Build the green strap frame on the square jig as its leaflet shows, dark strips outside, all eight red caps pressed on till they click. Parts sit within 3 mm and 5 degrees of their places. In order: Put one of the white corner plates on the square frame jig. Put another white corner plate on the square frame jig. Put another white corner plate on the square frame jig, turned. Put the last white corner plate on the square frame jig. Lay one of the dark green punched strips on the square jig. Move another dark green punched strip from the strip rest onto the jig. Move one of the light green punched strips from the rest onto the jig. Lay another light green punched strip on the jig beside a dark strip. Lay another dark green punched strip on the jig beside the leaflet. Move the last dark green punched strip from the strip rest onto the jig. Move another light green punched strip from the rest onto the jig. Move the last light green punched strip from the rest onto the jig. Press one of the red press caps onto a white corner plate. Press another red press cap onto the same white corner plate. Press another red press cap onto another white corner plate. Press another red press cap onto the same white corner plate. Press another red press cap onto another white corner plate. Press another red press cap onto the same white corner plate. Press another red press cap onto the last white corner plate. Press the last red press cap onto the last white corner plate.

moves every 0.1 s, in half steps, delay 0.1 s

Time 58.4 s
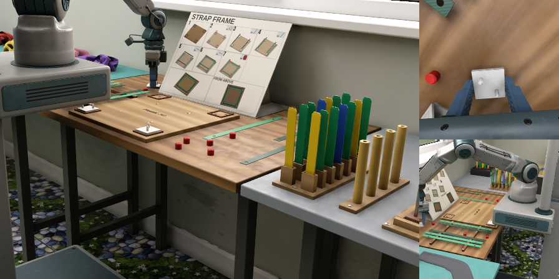C518 R456602720500600500500500600045e406487675

R492430475500486500500e480442476
R482434451498472500500e479430466
R480452429498464500500e489424459
R483474415500462500500e501430458
R492488406500462500500
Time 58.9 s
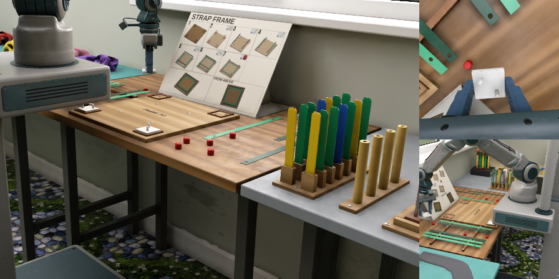C518 R452587709501600500479500598045e402471667

R502494405498462500500
R518498408498462500500
R531500411498460500500
R541500416498462500500
R548498424498464500500
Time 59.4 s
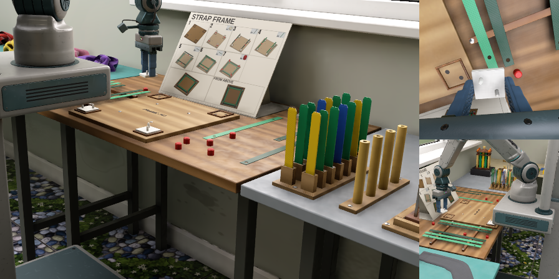C518 R456586684501600500445500584045e411457657

R547498438500468500500
R540500455500474500500
R522500476
R507500493
R500500500500500500500
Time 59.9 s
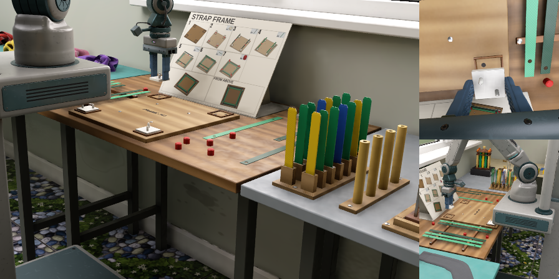C518 R466586671501600500429501570045e423453650

R500500500
hold
R500502500
R500520500
R500540500e516528521
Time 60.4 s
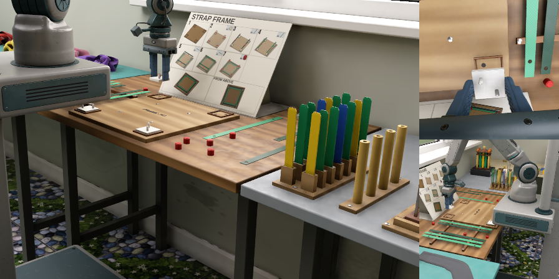C518 R466586672501600500429500570045e424453650

R500550500
R500548500500498500500
R502536500
R500524500
R500514500
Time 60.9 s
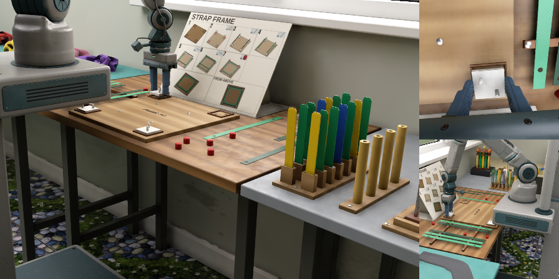C518 R466598672500600500428501570045e429460654

R498510500500500500510
R500506500500500500509
hold
hold
hold
hold
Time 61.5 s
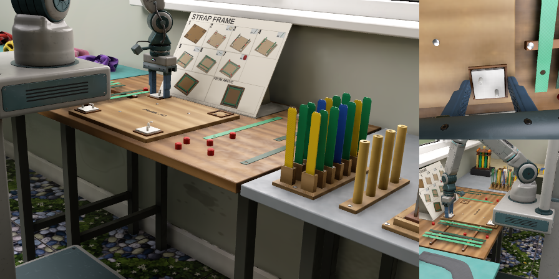C518 R466600672500600500428500569054e431462655

R502474498
R505450494
R526442474502496500500
R554452451502492498506
R575470436504492498500
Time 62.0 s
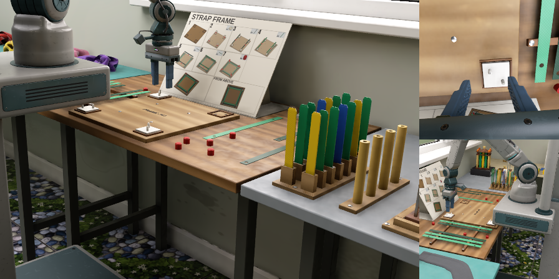C518 R470590668501600501427500568054e429456651

R578488429504490496500
R582496429504490496500e564496453
R585498433504490496500e564502453
R585500435506490498500e566504448
R587502435506490498500
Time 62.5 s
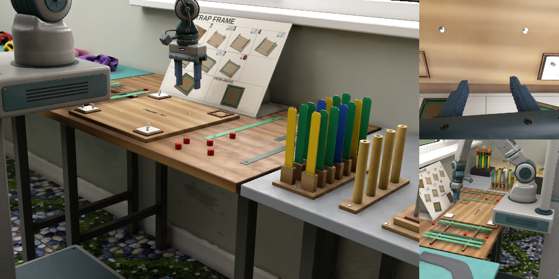C518 R491587649504600504421501561060e444452637

R589500436504490496500
R589500440504490496500
R592500444506490498500
R594502446506490498500
R596502450506490496500
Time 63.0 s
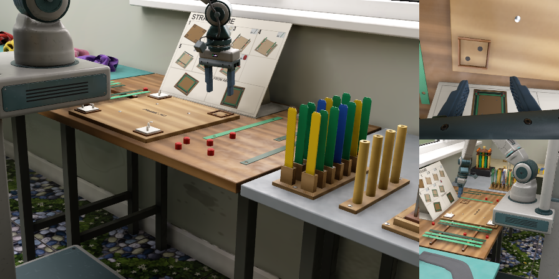C518 R516587632506599510415500553060e461456622

R599502458506490496500
R601502465504492498500e548542472
R604502473504492498500e546550478
R607504485506490496500e547556480
R608504495506490496500
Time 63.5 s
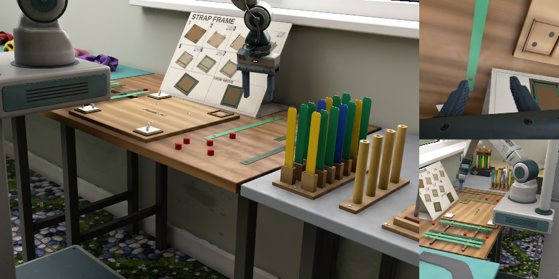C518 R543588622507599514411500545060e475466612

R607504513504494498500
R603506530
R594508544
R583508555
R561508553
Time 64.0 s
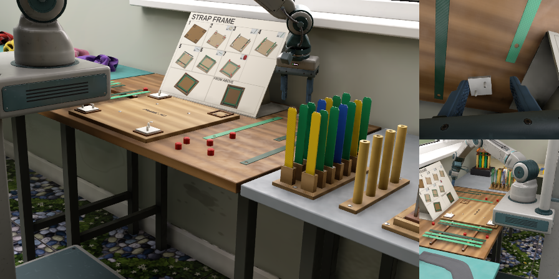C518 R570590629507598517409500542060e487488612

R540506545
R522502526
hold
hold
hold
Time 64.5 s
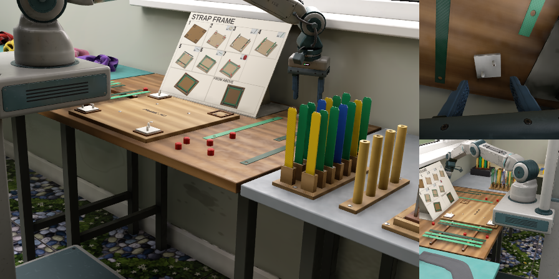C518 R577591636508598517409500542060e491504613

R500518500
R500538498500502498500
R500546498
R500540500502502500500
R500532500
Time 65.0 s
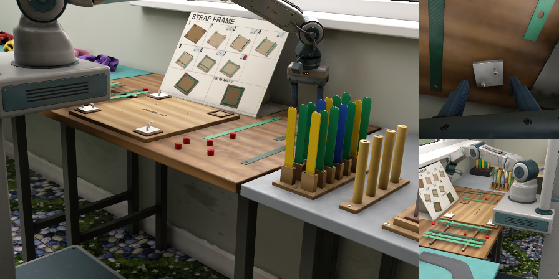C518 R577598636509598517410501543060e491508613

R502522500
hold
R500502500
R500500500500500500460
R500500500500500500460
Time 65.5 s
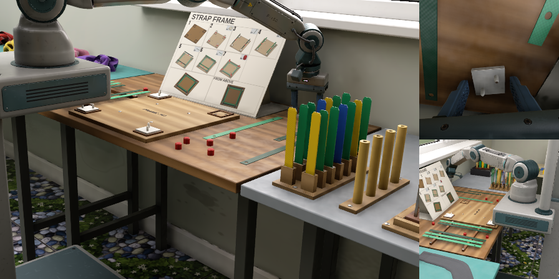C518 R578602636509598517410500543059e492512613

R500500500500500500460
R500500500500500500490
R500500500500500500490
R500500500500500500490
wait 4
R500472500
R496444494
R480426474500504500500
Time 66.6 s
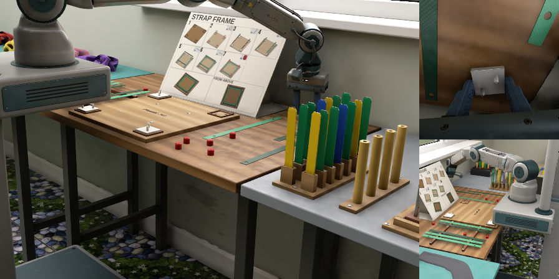C518 R578601636508598517410500543045e492510613

R460432451500510500500
R440450435500514500500e465380493
R426474428498514500500
R412490433498514502500
R405496444500514502500
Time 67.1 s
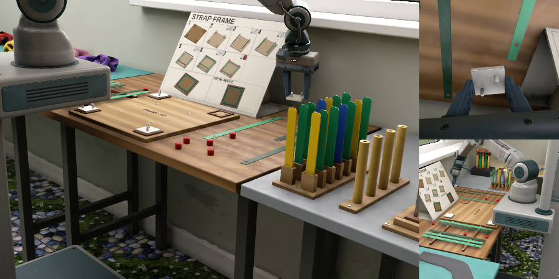C518 R566586623511598517414501551045e484482611

R396498460500514502500
R390500479498512502500
R390500501498512502500
R391500517500514502500
R396500531500514502500
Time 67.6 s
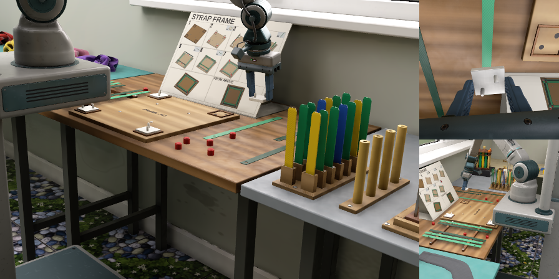C518 R538585615513598515421501562045e473461607

R405500538500512500500
R425500538500510500500
R446500531500508502500
R471500518
hold
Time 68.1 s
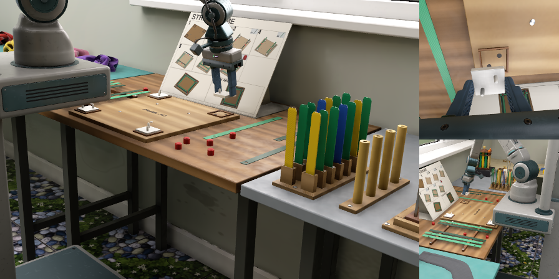C518 R516585624514598514428501570045e463452611

hold
hold
R500520500
R500542500
R502552500
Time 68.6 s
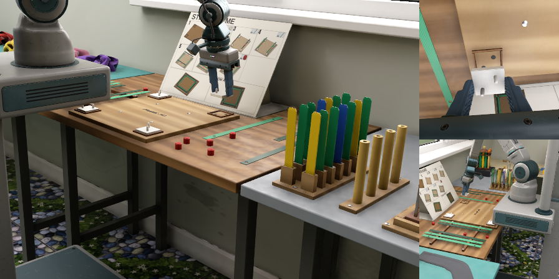C518 R514587625514598514429500570045e463453611

R500548500
R498536498
R500522500
R500514500
R500510500498500500510
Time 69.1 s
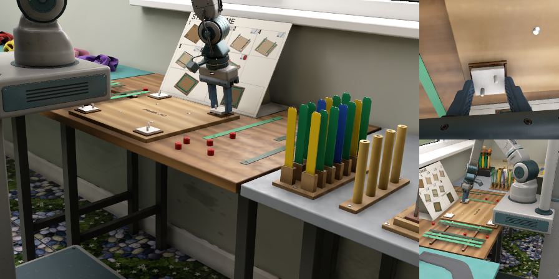C518 R514598624513598514429500570045e471460609

R500506500498500500509
hold
R500500500
hold
hold
R500476500
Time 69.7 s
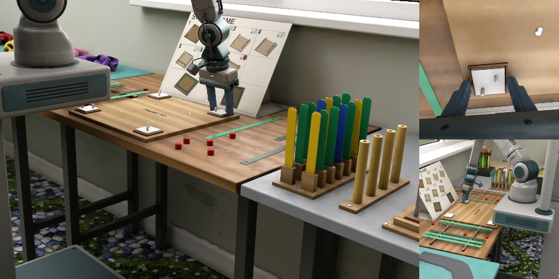C518 R515599624513598513429501570054e472461610

R504450498e463466517
R521430492498500500500
R543428486496500504470
R568440478495500506500
R586454471495500506500
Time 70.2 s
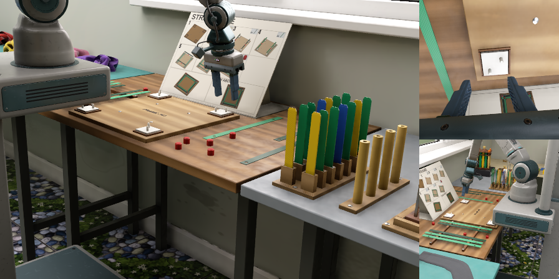C518 R519586623512599512428501570040e464455614

R592466468494500504500
R594472468494500504500
R596476468494500504500
R598480468494500504500
R598484468494500504500
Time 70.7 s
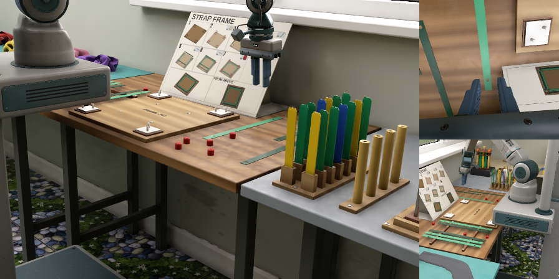C518 R543576615507600507428500570024e471463615

R596488468494500504500e555576491
R594492468494500504500e555584483
R590496472494500504500
R574498476496502502500
R555498483498500502500
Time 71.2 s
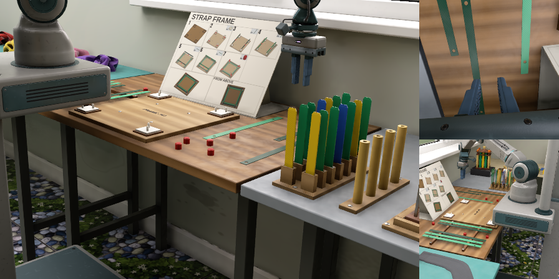C518 R568573606501600501428500570024e485484610

R529498492498500500500
hold
hold
hold
R502528500
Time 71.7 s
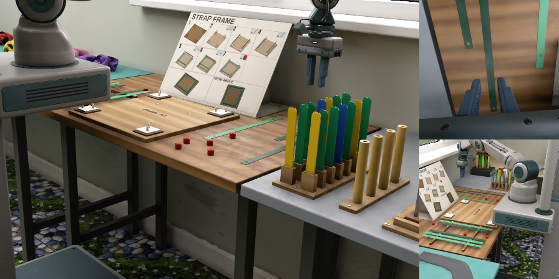C518 R576573603500600499429501570024e490494606

R502558500
R500588500
R500600502
R500596500
R500580500
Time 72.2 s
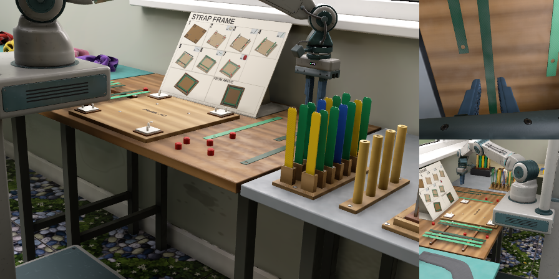C518 R576590604500600499429500570024e492503606

R500554500
R500532500
R500516500
hold
R500500500
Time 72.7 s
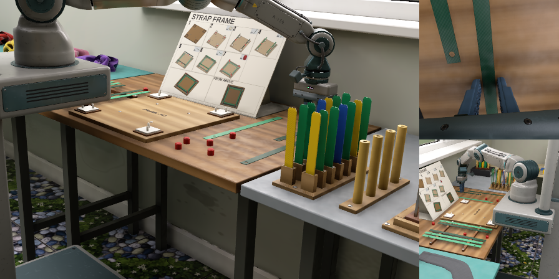C518 R576604604500600500429501570024e494512605

R500500500500500500476
hold
hold
hold
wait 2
R500472500
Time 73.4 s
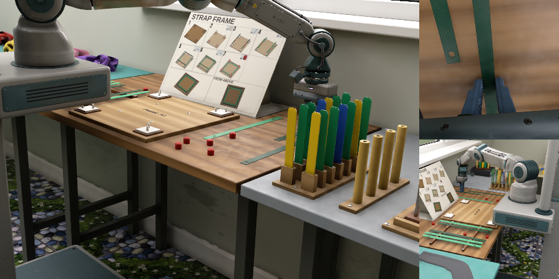C518 R576604604500600500429501570018e494512605

R494444497
R471428486
R442432473e468382523
R417452467
R399476466
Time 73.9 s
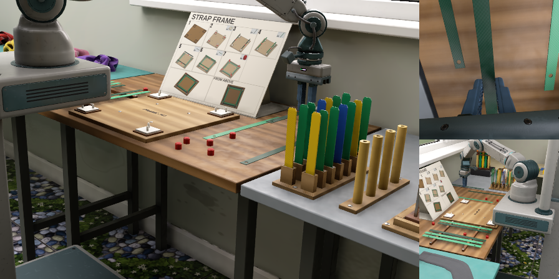C518 R568589600501600500429501570018e490494608

R391492467
R389498471
R388502479
R388502485
R387502493
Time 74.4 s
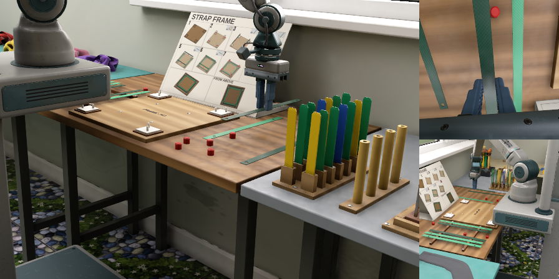C518 R538588592501600500429501570018e478469609

R388504499
R388508505e460456501
R389510511e464462501
R393512517e470468498
R401514520e476474496
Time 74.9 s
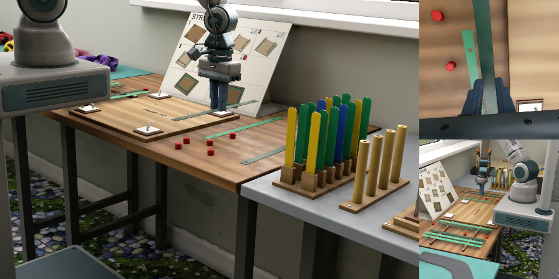C518 R508590594501600500429501570018e467455608

R419516519e486484495
R441514515
R469510509
hold
hold
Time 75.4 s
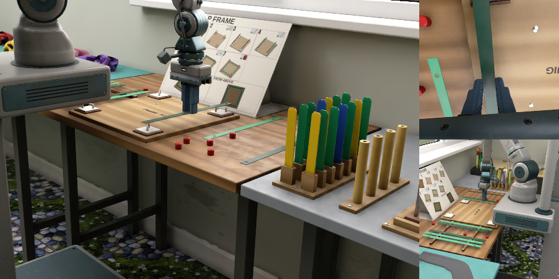C518 R492593598501600500429501570018e464451606

hold
R500508500
R500516500
R502516500
R502512500
R500510502
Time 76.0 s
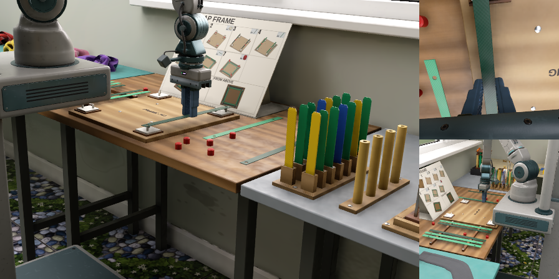C518 R492596598500600500429501570018e466453606

R500510500
R500510500
R500510500500498500510
R500506500500498500509
hold
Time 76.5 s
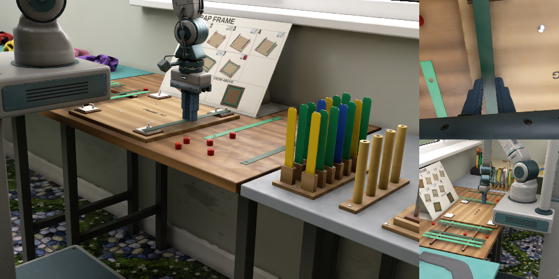C518 R492599598500600500428501570022e468455605

hold
hold
hold
R500472502
R497444506
R488426527500502498500
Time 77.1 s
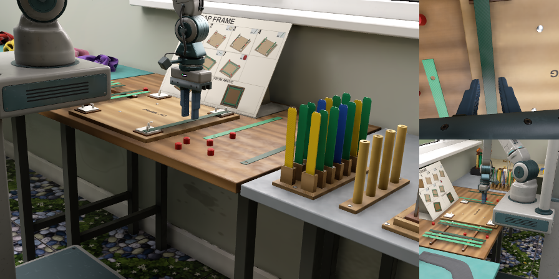C518 R492595598500600500428500570027e467454605

R478424552500504500496
R468436575
R461454590500502500500
R460468596500502500500
R460472600500504500500
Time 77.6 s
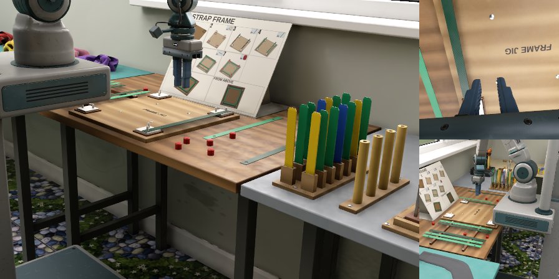C518 R485578616501600500430501571023e446442617

R458478602e432494554
R458482602500502502500e436500551
R458486602500502502500e443502543
R458486600500504500500e447504539
R456490602
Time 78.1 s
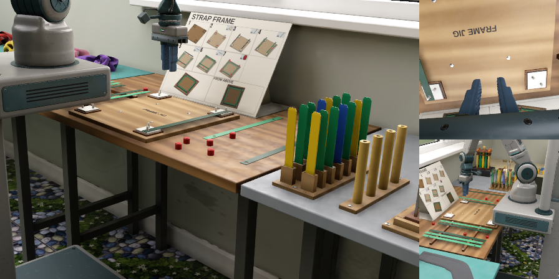C518 R474573644501600500432500573023e428440630

R456492604500502500500
R458494602500504500500
R458494602
R458496600502502500500
R460498596502502500500
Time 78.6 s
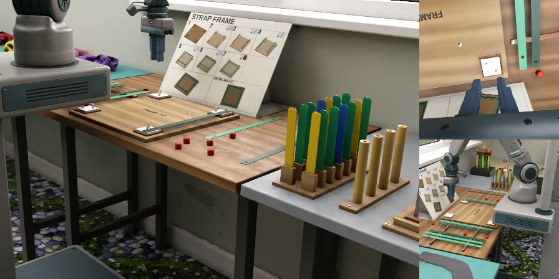C518 R463571672501600499434501575023e416444641

R466498579500502502500
R477500558500502502500
R489500531
hold
hold
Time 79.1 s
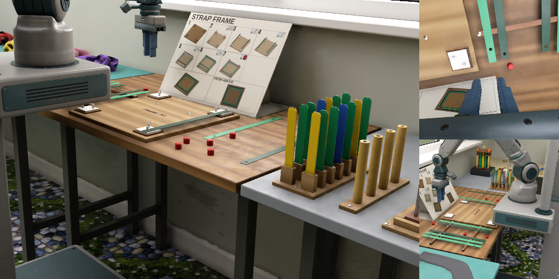C518 R456571688500600500435500576023e410448648

R502500500
B499500501
B491500503
B477500508
B462500514
